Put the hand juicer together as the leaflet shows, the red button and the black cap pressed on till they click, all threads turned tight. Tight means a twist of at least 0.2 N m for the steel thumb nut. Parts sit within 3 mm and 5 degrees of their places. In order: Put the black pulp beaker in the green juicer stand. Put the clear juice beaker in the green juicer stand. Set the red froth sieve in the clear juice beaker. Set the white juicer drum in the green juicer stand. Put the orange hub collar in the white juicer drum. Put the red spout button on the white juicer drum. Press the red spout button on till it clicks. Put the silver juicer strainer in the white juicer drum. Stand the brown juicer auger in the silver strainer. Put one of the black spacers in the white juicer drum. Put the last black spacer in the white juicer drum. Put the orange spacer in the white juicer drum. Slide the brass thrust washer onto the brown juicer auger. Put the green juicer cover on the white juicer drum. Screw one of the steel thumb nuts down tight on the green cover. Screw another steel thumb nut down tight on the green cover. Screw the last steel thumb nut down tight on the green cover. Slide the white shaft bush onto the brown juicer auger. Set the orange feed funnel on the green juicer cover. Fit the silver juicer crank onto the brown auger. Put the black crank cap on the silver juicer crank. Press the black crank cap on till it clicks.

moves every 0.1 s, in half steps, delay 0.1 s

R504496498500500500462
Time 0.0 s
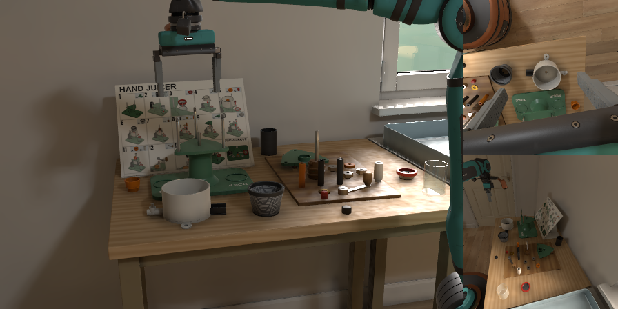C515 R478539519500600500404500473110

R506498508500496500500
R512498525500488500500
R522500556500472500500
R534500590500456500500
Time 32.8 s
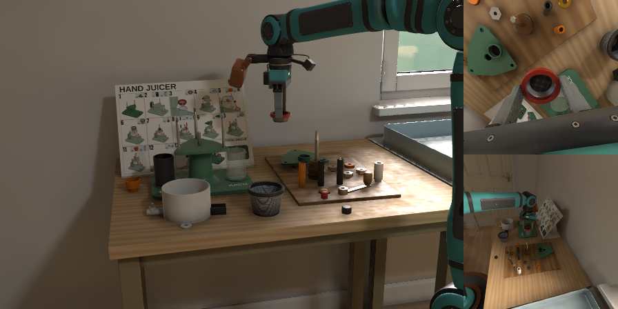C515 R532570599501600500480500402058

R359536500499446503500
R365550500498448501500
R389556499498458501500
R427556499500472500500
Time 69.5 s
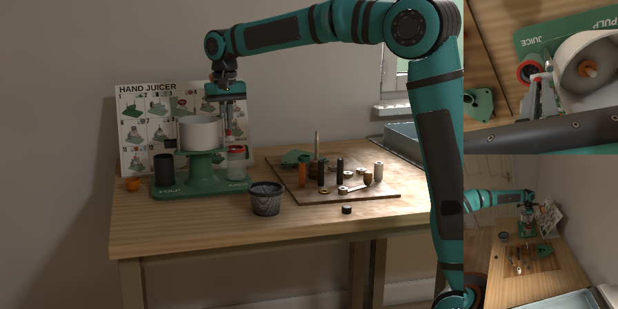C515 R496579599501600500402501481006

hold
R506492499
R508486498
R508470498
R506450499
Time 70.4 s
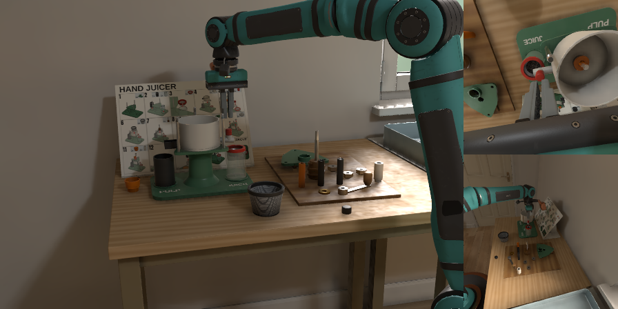C515 R497568598500600500402500481013

R543478400500500500500
R553514382
R556542376
R556560374
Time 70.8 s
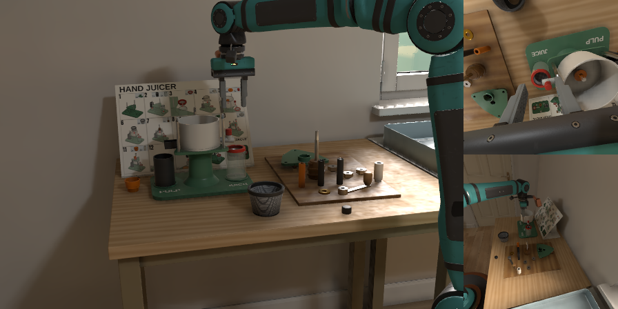C515 R503561585500600500402500481043

R555572379
R552580380
R552588385
R549594388
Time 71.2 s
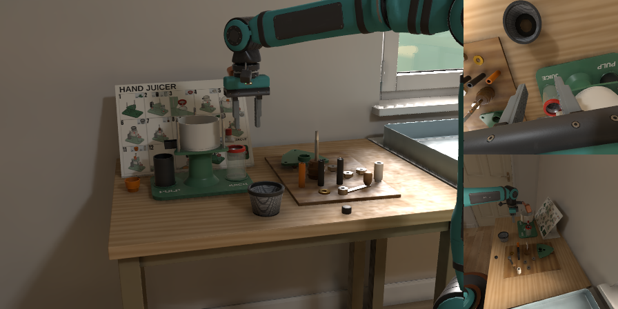C515 R511572566500600500402500481043

R547600398
R541600410
R531588434
R518570458
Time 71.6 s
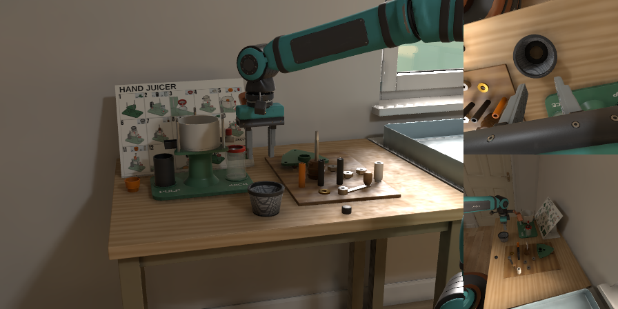C515 R518588549500600500402500481043

R510544480
hold
hold
hold
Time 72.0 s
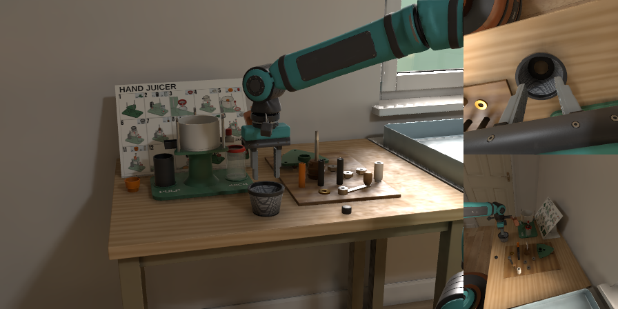C515 R521598544500600500402500481043

hold
R502506499500502500500
R502516499
R502530499
R502536499
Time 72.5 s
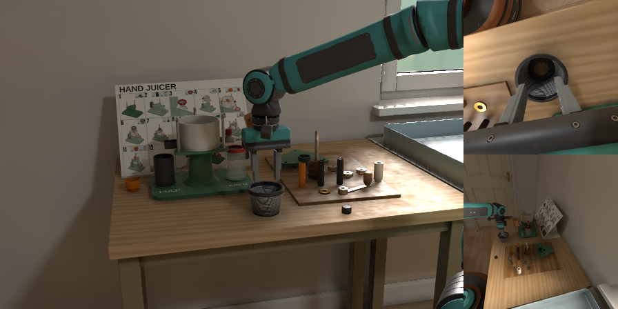C515 R521599544500600500402500482043

R502534499
R502526499
R502516499
R501508497501500502518
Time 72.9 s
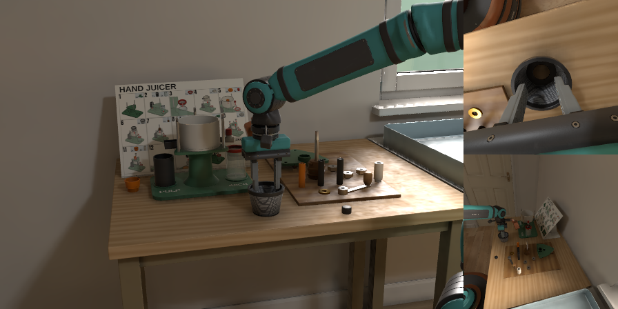C515 R521605544500600500402500482043

hold
hold
R502498499
R502496499
R502482499
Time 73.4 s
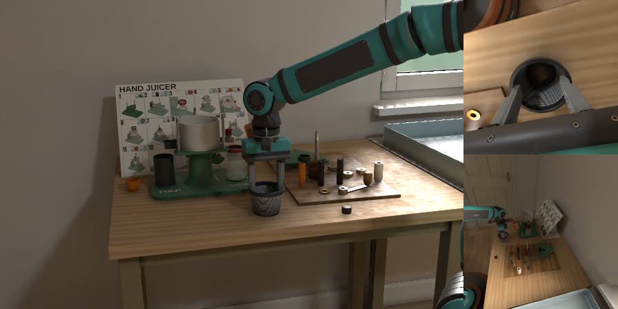C515 R521606544500600500402500482059

R500462500500502500500
R494428507
R484400518500504500500
R472382535500506500500
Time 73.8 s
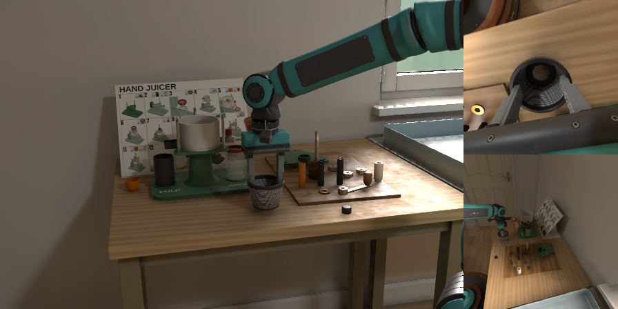C515 R520599545500600500402500482059

R462374547500510500500
R457374554500512500500
R453374555500512500500
R450376559500512500500
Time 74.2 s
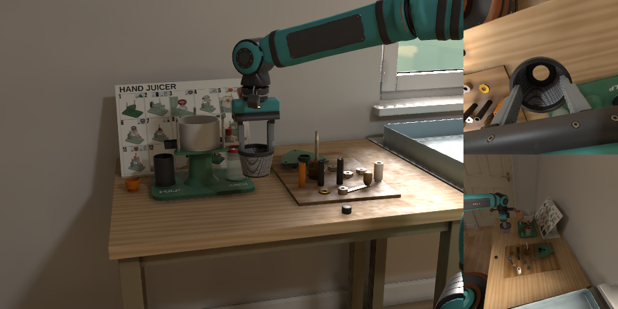C515 R514580552500600500401500488059

R448378562500512500500
R445382566500512500500
R442386569500514500500
R438390574500514500500
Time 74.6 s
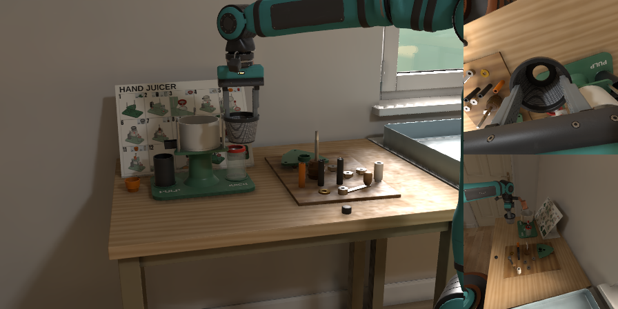C515 R504559563500600500400500495059

R433396578500516500500
R427408583500516500500
R423422590500518500500
R417448597500520500500
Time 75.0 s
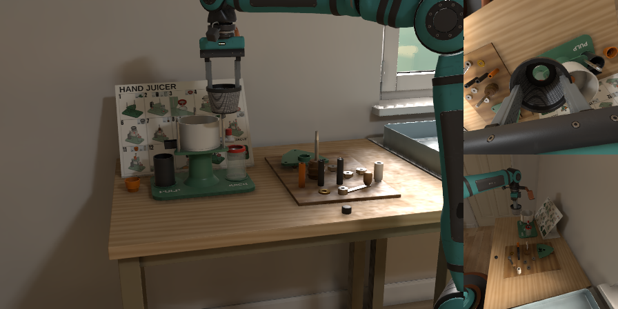C515 R494545575500600500400500503059

R415478600500520500500
R424522591501518502500
R437558576501516502500
R459570548
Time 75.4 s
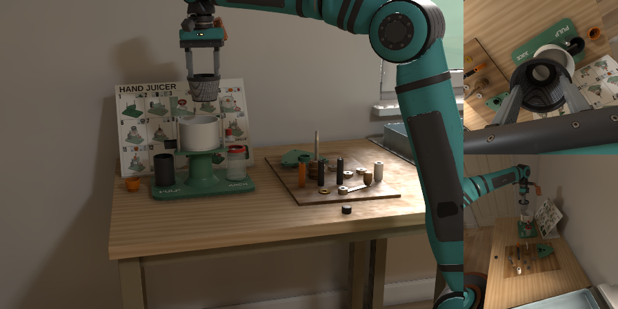C515 R481543590500600499401500513059

R479562525
R494538510
R501518502
hold
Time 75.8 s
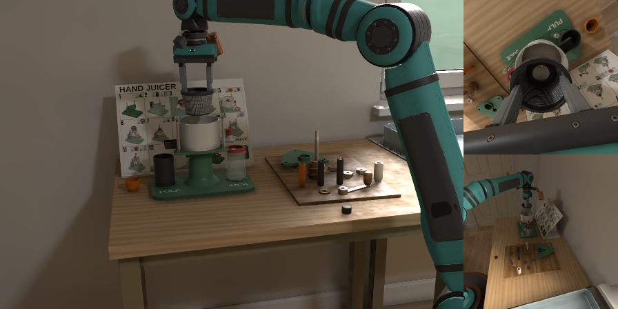C515 R477552595500600500401500517059

hold
hold
hold
R502508499
R502524499
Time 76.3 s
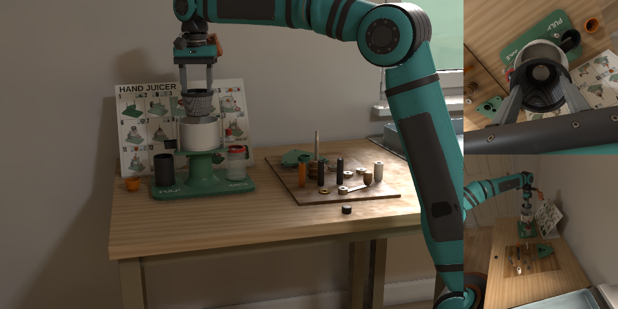C515 R477553595500600500401500517059

R502544499
R502560499
R502570499
R502572499
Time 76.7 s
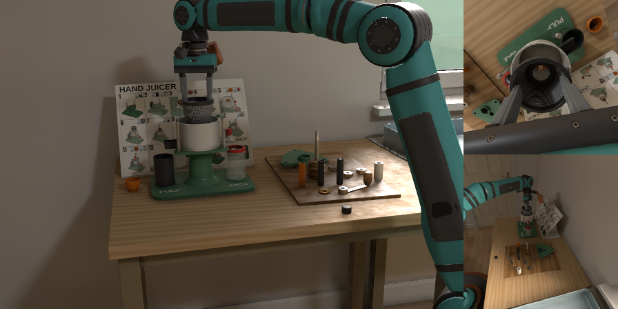C515 R477560595500600500401500517059

R502560499
R502544499
R503530496
R504522498
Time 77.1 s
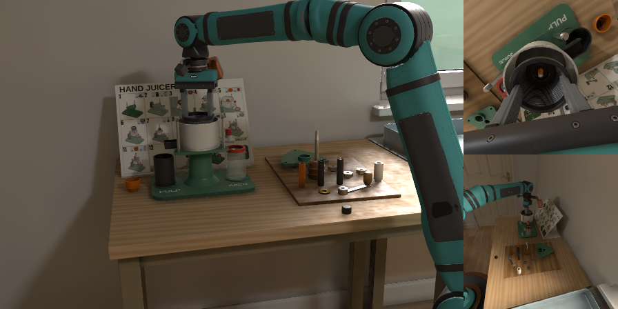C515 R477570595500600500401500517059

R504518498
R502516499
hold
hold
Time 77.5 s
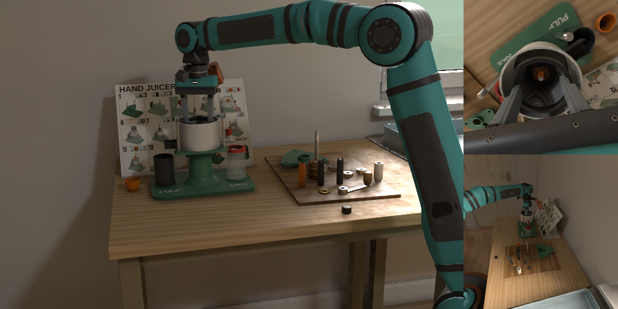C515 R477574595500600500401500517059

hold
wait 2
R504498498500500500490
hold
hold
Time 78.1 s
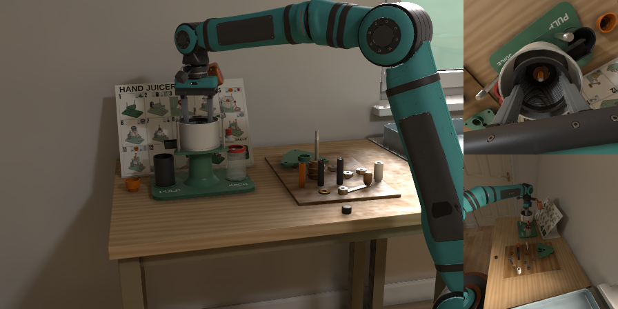C515 R477574595500600500401500517049

R502498499
R502488499
R502474499
R513452498
R530432499
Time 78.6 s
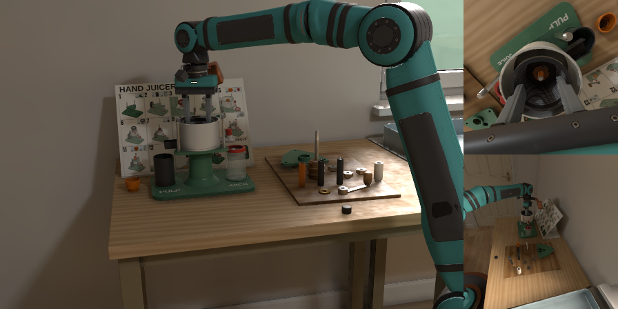C515 R477572595500600500401500517049

R563432501500500500476
R598450502
R626476505
R641494504
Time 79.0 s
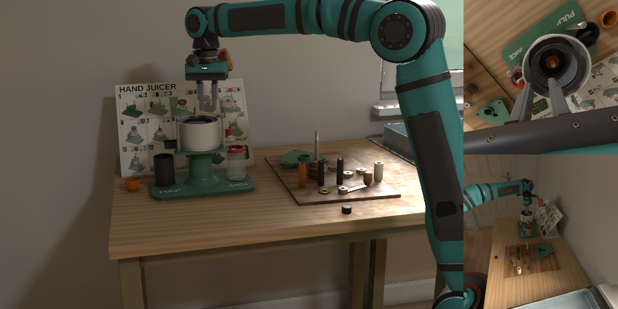C515 R487563595500600500401500517025

R646506504
R648512503
R646516504
R647518506
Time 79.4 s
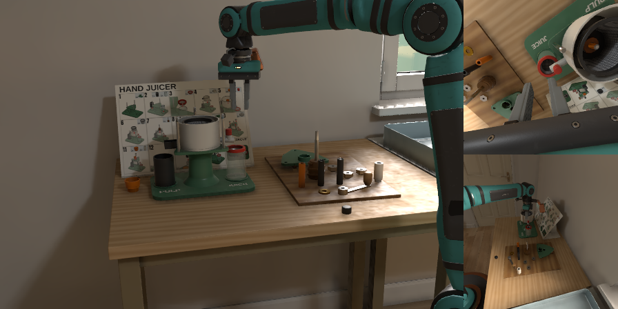C515 R509564596500600499401500517025

R647522506
R646524504
R646528504
R643532503
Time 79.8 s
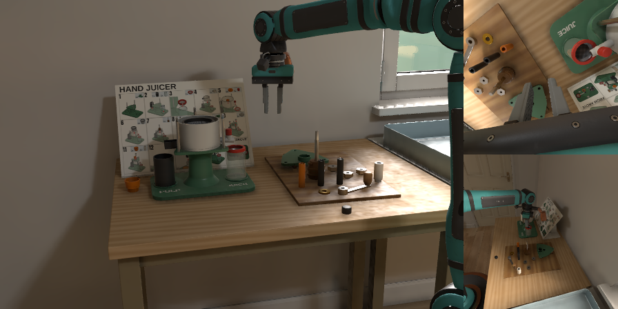C515 R532568597500600499401500517025

R639538505
R632546504
R610550503
R573550501
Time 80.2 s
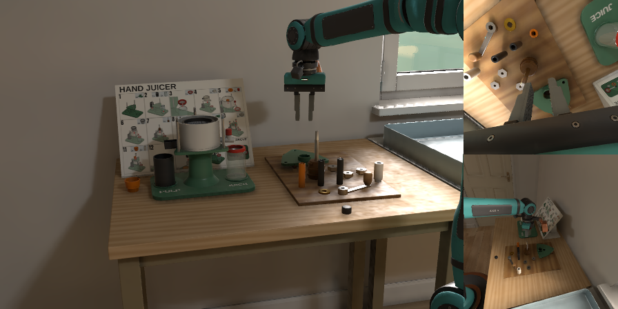C515 R554575598499600499401499517025

R539540499
R515524499
hold
hold
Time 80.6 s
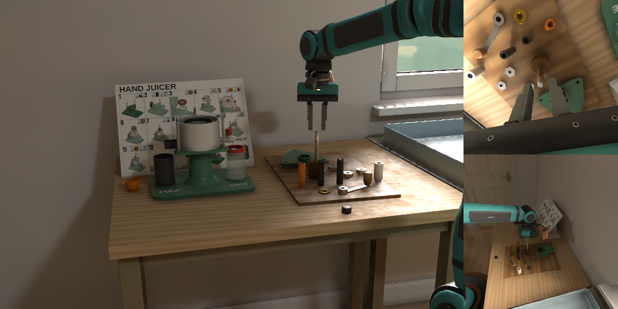C515 R561581599500600499401500517025

R502498499
hold
R502500499
R501510497
R501526497
R501550497
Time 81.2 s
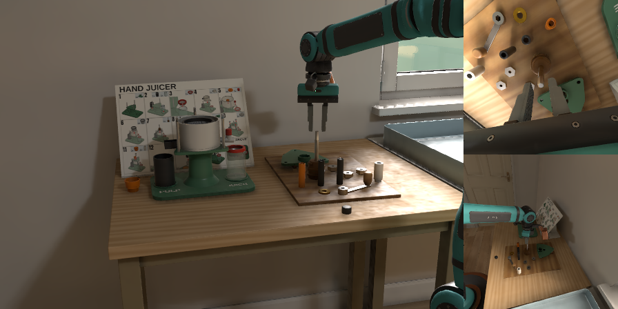C515 R561582599500600500401500517025

R501570497
R501580497
R501576497
R501562497
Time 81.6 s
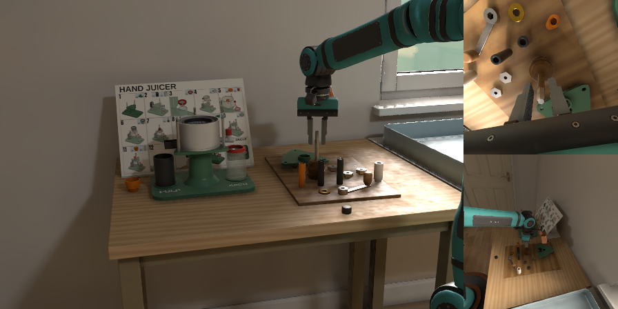C515 R561593599500600500401500517025

R501544497
R501524497
hold
hold
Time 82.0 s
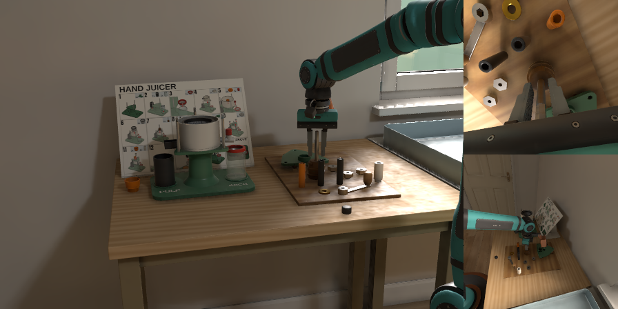C515 R561601598500600500401500517025

hold
R502498499500500500481
hold
hold
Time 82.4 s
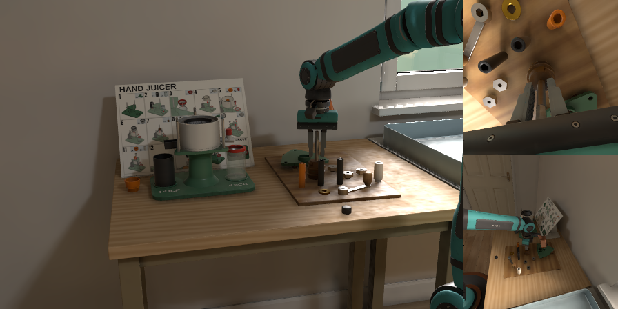C515 R561601598500600500401500517012

hold
R502490499
R501476497
R495448498
R486418498502504499500
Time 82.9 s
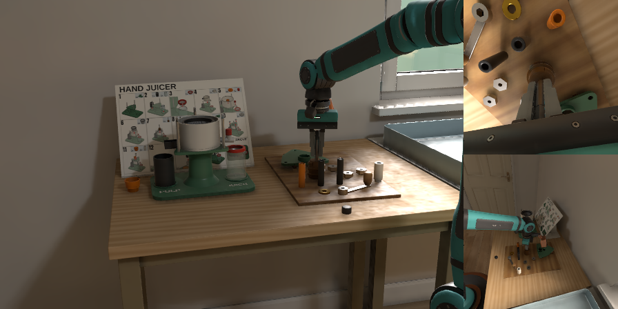C515 R561599598500600499401500517011

R466396498500508500500
R438390496500516500500
R416394495500520500500
R400400494500524500500
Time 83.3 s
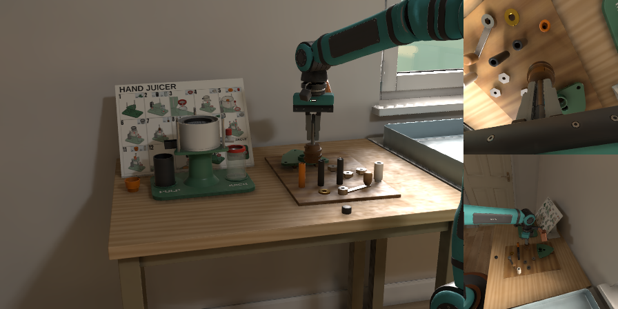C515 R555584598500600500402500522011

R395404494501526502500
R393406493501526502500
R390408492501526502500
R388412493500528500500
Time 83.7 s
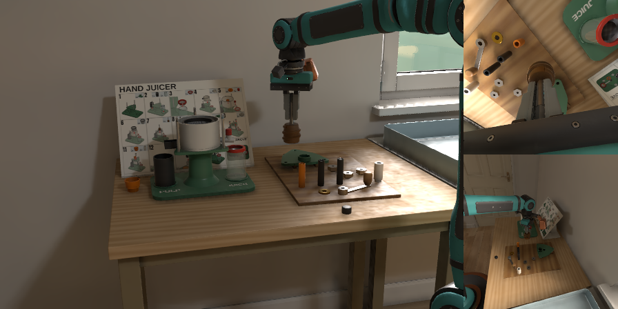C515 R540571598500600500406500534011

R387414494498528501500
R384418493498528501500
R382422494499530503500
R379426493501530502500
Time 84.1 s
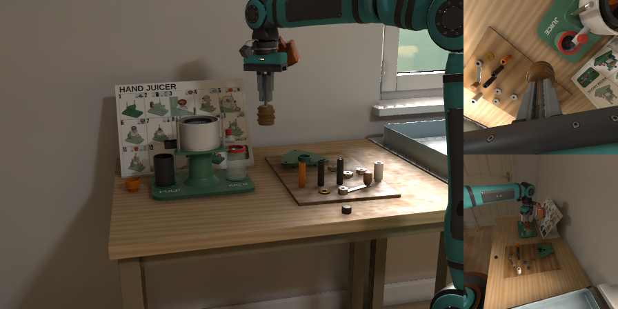C515 R522558597501600500412500548011

R379430493501530502500
R377434492500530500500
R372444492500532500500
R369454494498532501500
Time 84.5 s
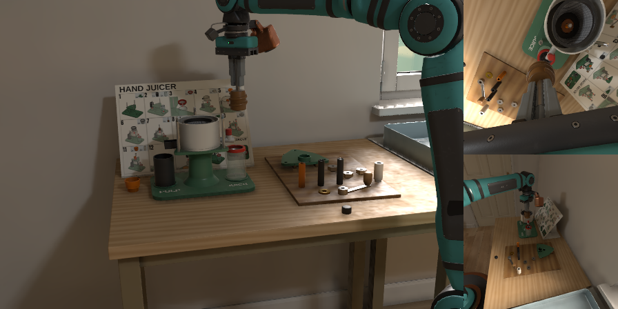C515 R502547596500600500421500562011

R378480494498530501500
R397514493499526503500
R427540495501520502500
R457548494
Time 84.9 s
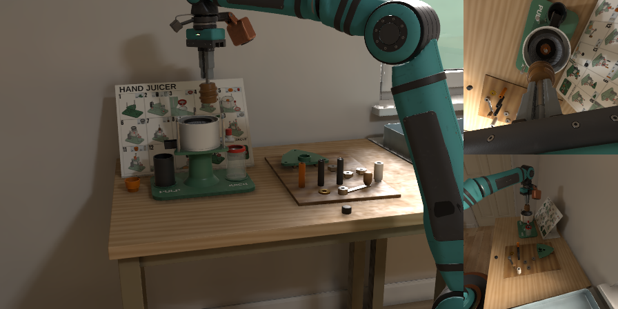C515 R482543595501600500433501574011

R481540498
R495524498
hold
hold
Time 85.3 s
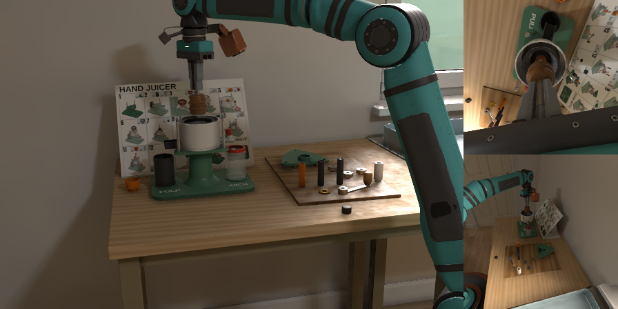C515 R477550595500600500437500577011

hold
hold
R504508498
R504522498
R503542496
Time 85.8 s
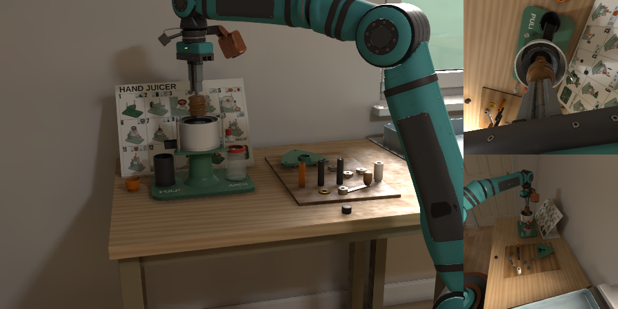C515 R476551595500600500437500577011

R501554497
R503554496
R502544499
R504532498
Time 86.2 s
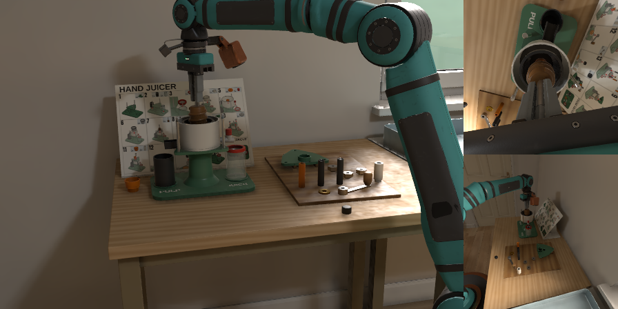C515 R476559595500600500437500577011

R502522499
R504526498
R502532499
R502532499
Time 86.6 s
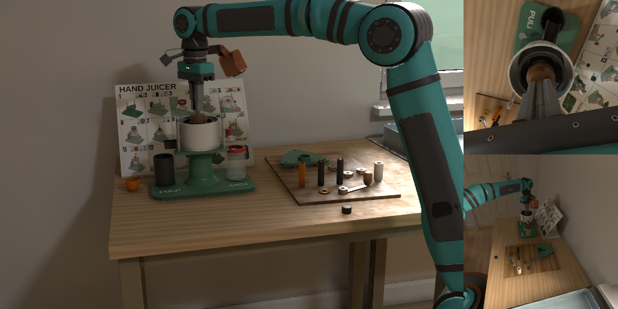C515 R477564595500600500437500577011

R502524499
R504512498
hold
hold
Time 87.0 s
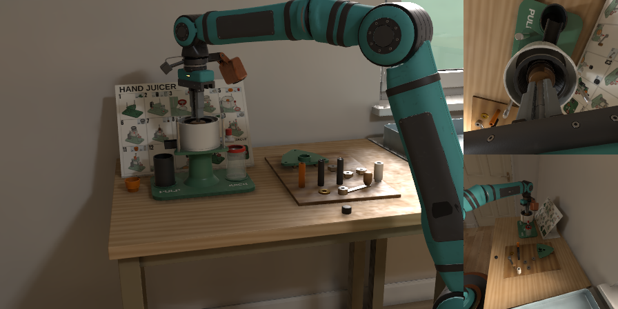C515 R476569595500600500437500577011

R502498499
hold
hold
R502500499500500500510
R502500499500500500509
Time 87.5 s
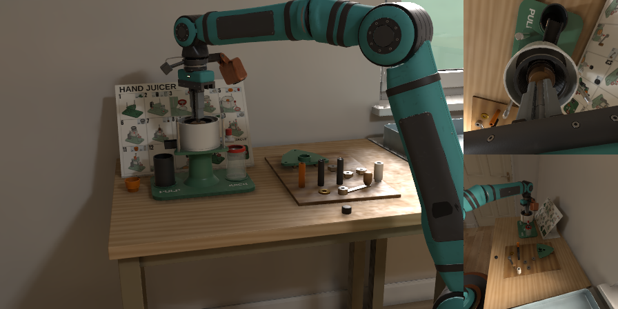C515 R477569595500600500437500577011

hold
hold
R504486498
R504470498
